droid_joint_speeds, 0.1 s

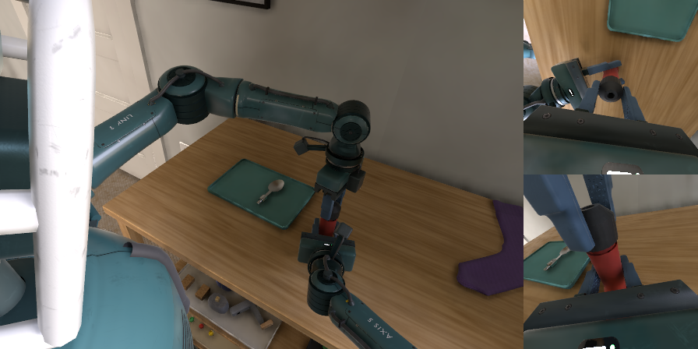R joints 69 32 -99 107 -16 -44 -86, 538 23 44, 79 56 -25, 57 -82 0, 35. L joints 104 9 -102 69 107 -86 157, 526 14 121, 0 -1 -100, 99 15 0, 39. Torso joints 248. Base. Camera 91 -214 593, 54 55 -64, 73 -68 2

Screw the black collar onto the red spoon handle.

[0.00, 0.00, 0.00, -0.01, 0.00, 0.00, 0.00, 0.77, -0.03, 0.02, 0.01, 0.03, -0.03, 0.02, -0.17, 0.99, 0.000, 0.000, 0.000, 0.00]
